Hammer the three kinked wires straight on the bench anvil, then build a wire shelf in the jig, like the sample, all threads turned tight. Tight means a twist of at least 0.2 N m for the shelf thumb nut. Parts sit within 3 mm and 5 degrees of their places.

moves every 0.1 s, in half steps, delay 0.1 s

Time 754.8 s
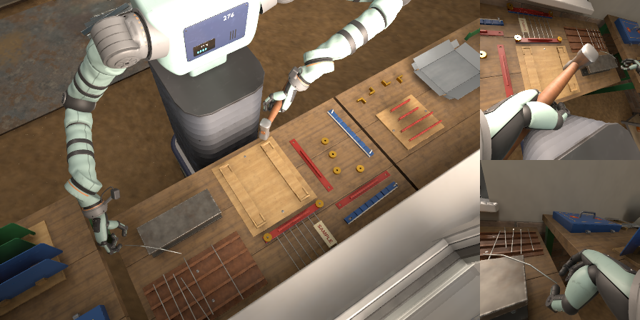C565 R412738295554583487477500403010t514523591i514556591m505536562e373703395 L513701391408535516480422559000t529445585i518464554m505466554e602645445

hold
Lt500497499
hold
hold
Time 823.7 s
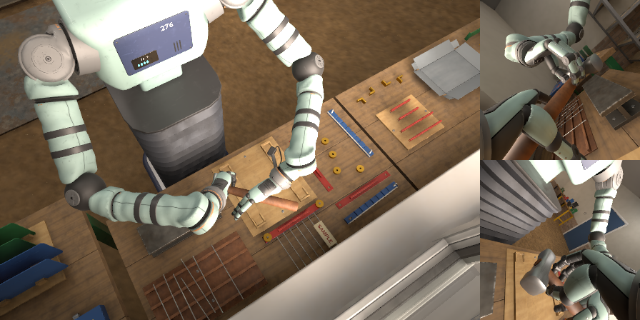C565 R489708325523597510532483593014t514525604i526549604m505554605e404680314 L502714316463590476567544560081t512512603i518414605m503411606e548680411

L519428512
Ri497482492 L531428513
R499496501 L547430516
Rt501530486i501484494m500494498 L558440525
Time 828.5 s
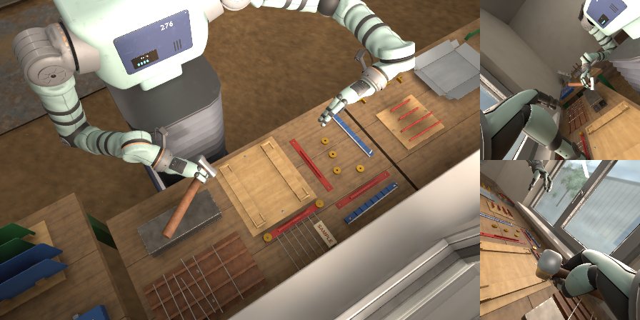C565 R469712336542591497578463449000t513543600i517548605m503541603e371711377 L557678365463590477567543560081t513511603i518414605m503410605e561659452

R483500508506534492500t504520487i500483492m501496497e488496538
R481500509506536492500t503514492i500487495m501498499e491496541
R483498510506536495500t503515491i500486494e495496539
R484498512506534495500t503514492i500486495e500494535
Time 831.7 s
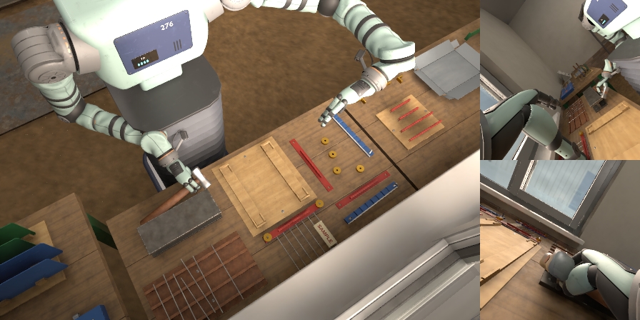C565 R462741339544588481535464413000t511549597i517543604m503539602e365708392 L557678365463590477567543560081t513511603i518414605m503410605e562659452

R496514501499502514500t508516489i499484492m501499500e509506486
R497514503499502514500t506510494i497488495m501501502e510504491
R496514504499504514500t506508495i498489495e513504494
R496510504499504514500t506508495m500499499
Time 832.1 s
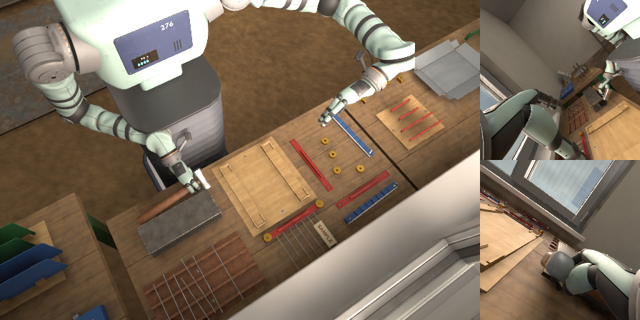C565 R462746339532592479537468413000t513550597i520542604m504538602e368709391 L557678365463590477567543560081t513511603i518414605m503410605e562659452

R496510504498502513500t505509495m500499500
Rt505509495
R497498500500500503500i496490495
Rt506510494i496489495m500499499
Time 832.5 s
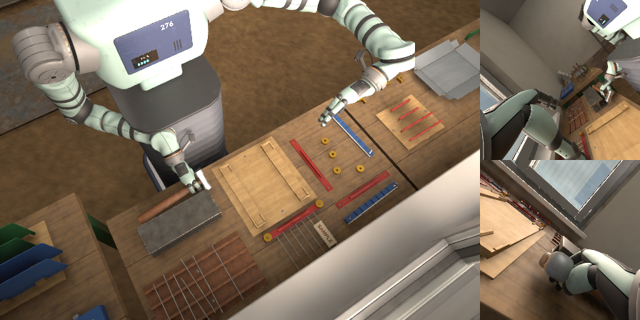C565 R461748340525594478538469413000t514549597i521541603m504538603e370710391 L557678365463590477567543560081t513511603i518414605m503410605e562659452

hold
Rt505507496i497490496
R496494504504500502500t505503498i503496498m500501501e499500493
R494494505507500505500t503500500i504500500m500502502e498502489
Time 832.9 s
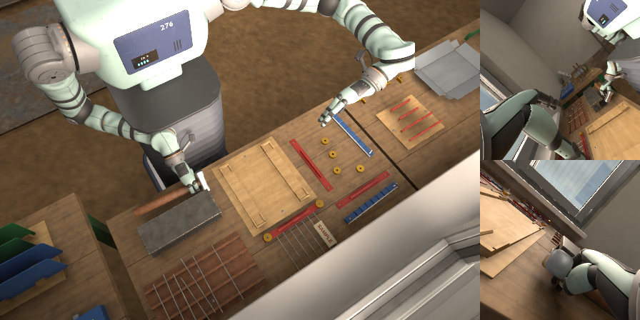C565 R461748340524595478538470412000t513549598i520541604m504537601e369710391 L557678365463590477567543560081t513511603i518414605m503410605e561659452

R493494504507500505500t501499500i501502500m500503501e498502489
R493494504507500505500t501498500i501502500m500503501e498502489
R491494505507500505500t501497500i501502499m500504500e498502489
R491494505510500505500t500488504i501507501m500509501e498502489
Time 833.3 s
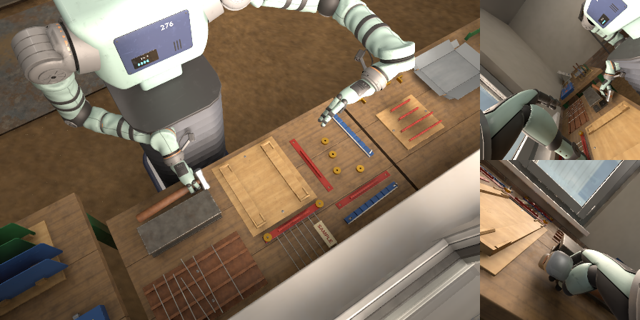C565 R460748341521596483539476411000t514549597i522542603m504539602e369710389 L557678365463590477567543560081t513511603i518414605m503410605e561659452

R491494505510500505500t499473507i499516502m500514502e501502489
R493496504507500505500t499461507i497523502m500522503e501500489
R493496504507500505500t499472504i496519501e502500496
R493496504507500505500t499487501i497509500m500512501
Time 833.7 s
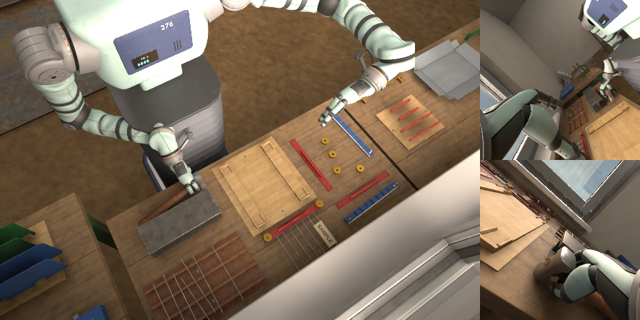C565 R458748342517598489540483410018t513525604i522557605m504554604e368710386 L557678365463590477567543560081t513511603i518414605m503410605e562659452

R494498503t500498500i498502500
Rt500501500i499499500
Ri499499500
hold
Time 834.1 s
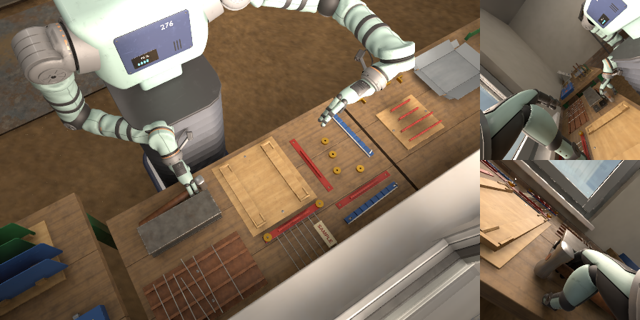C565 R457748342515598492540486409040t513513605i518566605m504565605e369710387 L557678365463590477567543560081t513511603i518414605m503410605e561659452

hold
hold
hold
R497500500
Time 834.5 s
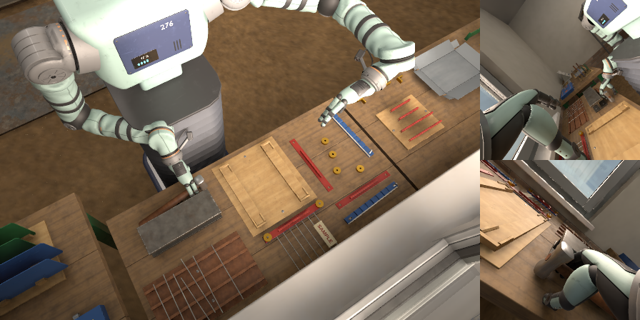C565 R457748342515598492540486409040t513513605i518566605m504565605e369710387 L557678365463590477567543560081t513511603i518414605m503410605e561659452

hold
hold
hold
hold
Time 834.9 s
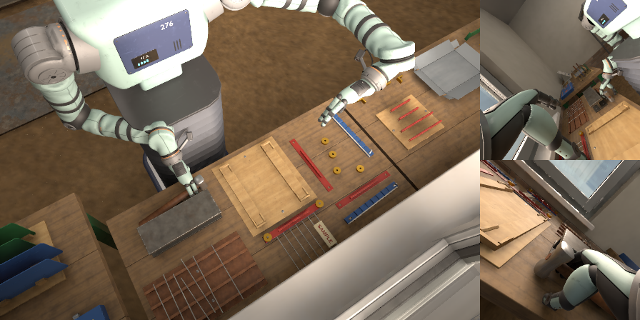C565 R457748342515598492540486409040t513513605i518566605m504565605e369710387 L557678365463590477567543560081t513511603i518414605m503410605e561659452

hold
hold
hold
hold
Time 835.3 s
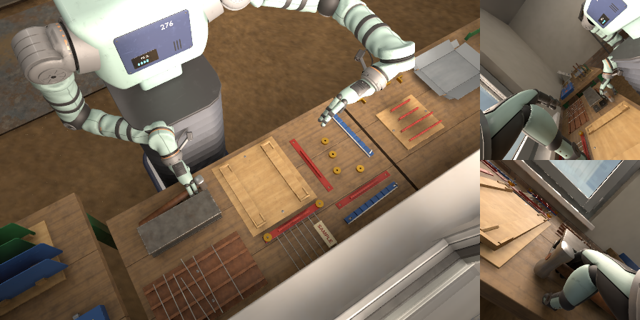C565 R457748342515599492540486409040t513513605i518566605m504565605e369710387 L557678365463590477567543560081t513511603i518414605m503410605e561659452

Rt499499500
hold
hold
hold
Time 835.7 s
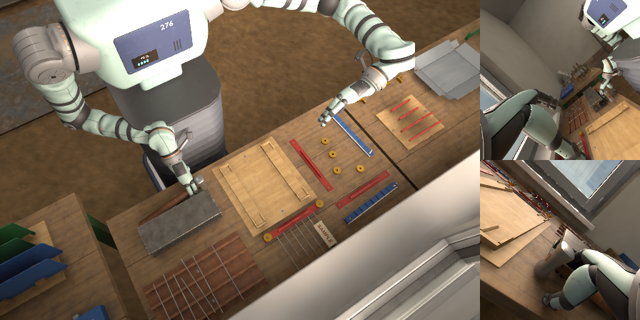C565 R457748342515599492540486409040t513513605i518566605m504565605e369710387 L557678365463590477567543560081t513511603i518414605m503410605e562659452

hold
hold
Rt499498500i500501500m500501500
hold
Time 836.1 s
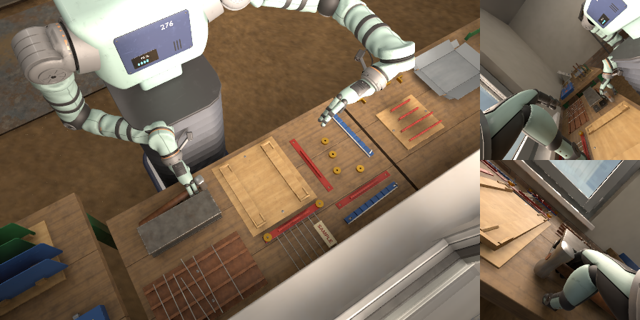C565 R457748342515598492540486409040t513513605i518566605m504566605e369710387 L557678365463590477567543560081t513511603i518414605m503410605e562659452

R497486500e500502494
R497466500e499502484
R499444501500500500500t501500500e506502489
R499424501e513502491
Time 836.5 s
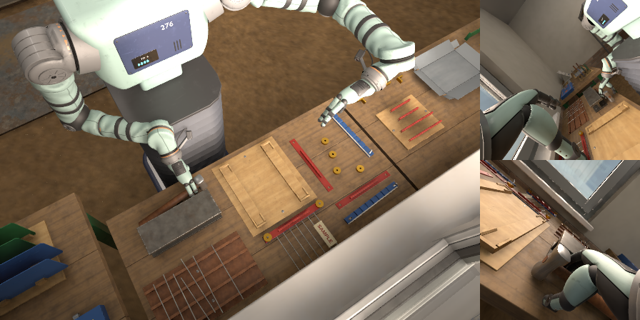C565 R457745342515599492540486409043t512511605i518567605m504567606e368711385 L557678365463590477567543560081t513511603i518414605m503410605e562659452

R499422501e516504488
R499438501e517504495
R499460501e517504504
hold
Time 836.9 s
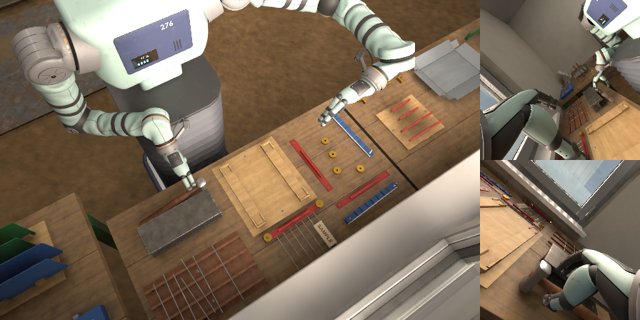C565 R457730342515599492540487409042t513512605i518567605m504567605e371711384 L557678365463590477567543560081t513511603i518414605m503410605e561659452

hold
R497498500
hold
hold
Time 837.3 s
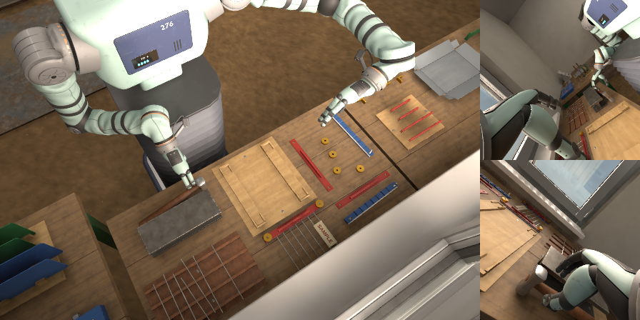C565 R457728342515599492540487409042t513512605i518567605m504567605e372711384 L557678365463590477567543560081t513511603i518414605m503410605e562659452

hold
hold
hold
hold
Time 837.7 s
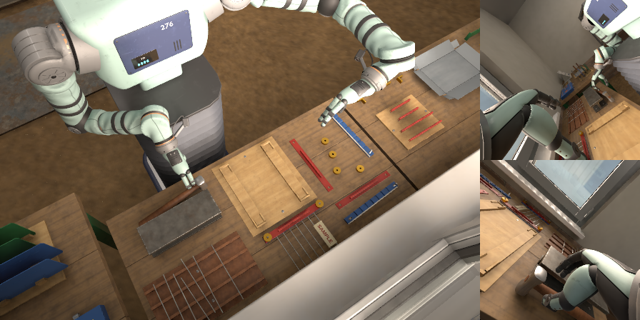C565 R457728342515599492540487409042t513512605i518567605m504567605e372711384 L557678365463590477567543560081t513511603i518414605m503410605e562659452

hold
hold
R499484501
R499474501
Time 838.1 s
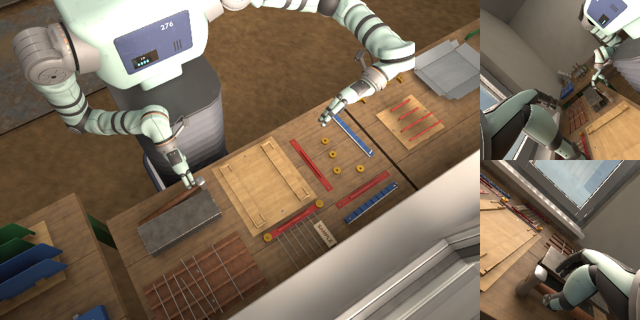C565 R457727342515599492540487409042t513512605i518567605m504567605e373712384 L557678365463590477567543560081t513511603i518414605m503410605e562659452

R497482500
R497492500
hold
hold
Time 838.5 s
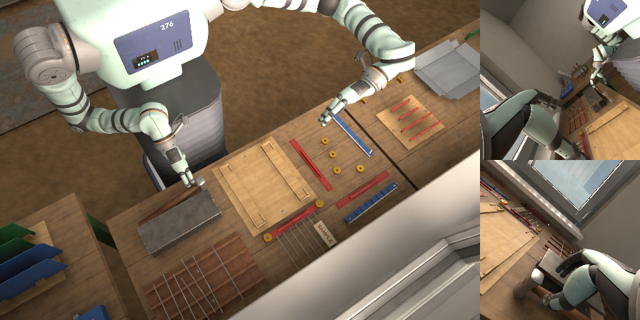C565 R457724342515599492540487409042t513512605i518567605m504567605e374712385 L557678365463590477567543560081t513511603i518414605m503410605e562659452

hold
hold
hold
hold
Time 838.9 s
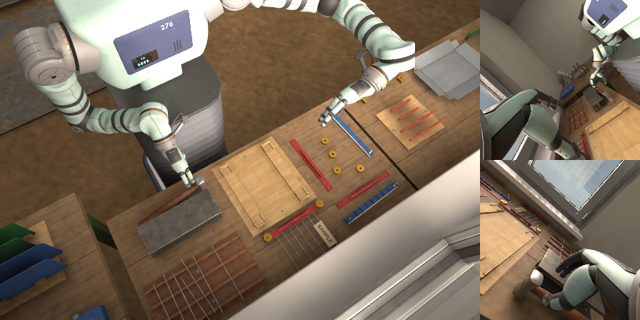C565 R457724342515599492540487409042t513512605i518567605m504567605e374712385 L557678365463590477567543560081t513511603i518414605m503410605e562659452

hold
Rt500498500i500503501m500496498
Rt500491501i498511501m500482489
Rt500484500i496517500m501472473
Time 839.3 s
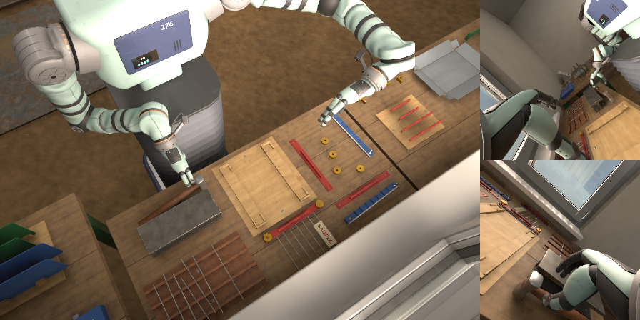C565 R457724342515599492540487409043t513511605i518569606m504564604e374712385 L557678365463590477567543560081t513511603i518414605m503410605e562659452

Rt500481499i496518498m501477466
Rt500486498i497511497m501488473
Rm501497484
hold
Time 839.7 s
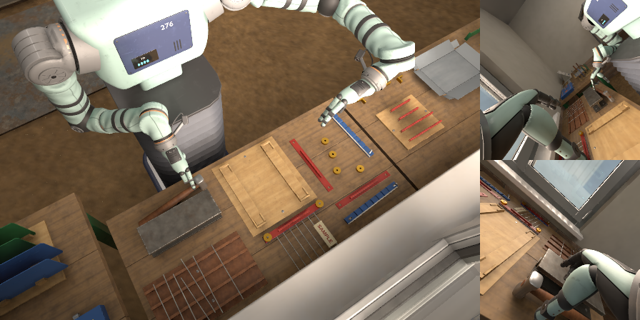C565 R457724342515599492540487409058t513491604i513587605m505536568e374712385 L557678365463590477567543560081t513511603i518414605m503410605e562659452

Rm500500496
hold
hold
hold
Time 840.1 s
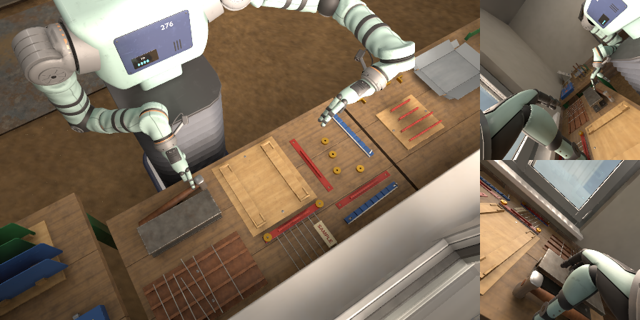C565 R457724342515599492540487409059t513489603i513586605m505536563e374712385 L557678365463590477567543560081t513511603i518414605m503410605e562659452

R500498500500492500500t500501500i500499500
R501498499503482500500t500506501i500493500
R500498497503474500500t500512501i500489500
R500496497503468500500t500515501e474496445
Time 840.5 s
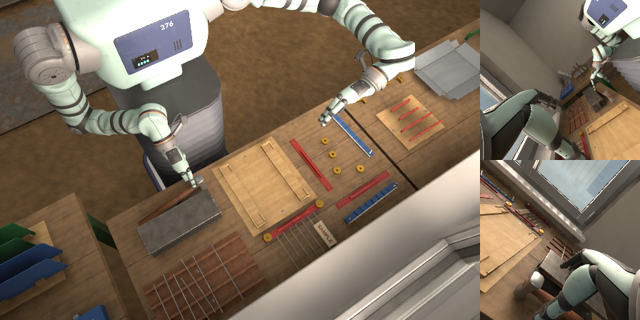C565 R458724342515599494548488413052t513493604i513580606m505536562e372712381 L557678365463590477567543560081t513511603i518414605m503410605e562659452

R503496497504464499500t500513500i500491499
R504498496504462499500t500505500i500496500
R503498497504462499500t500505500i500496500
R503498497504464499500t500508500i500493500m500500499
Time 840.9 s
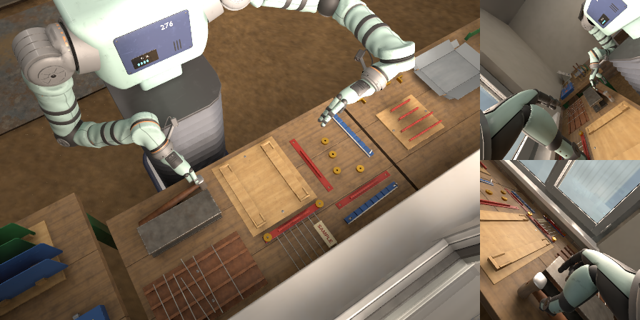C565 R459724342516599501570489430034t513506604i513570605m505536562e366709367 L557678365463590477567543560081t513511603i518414605m503410605e562659452

R503498497504464499500t500501500i500499500m501500500
R503498497504462499500t500504500i500495500
R504496496504462499500t500499500i500502500
R504496496506464500500
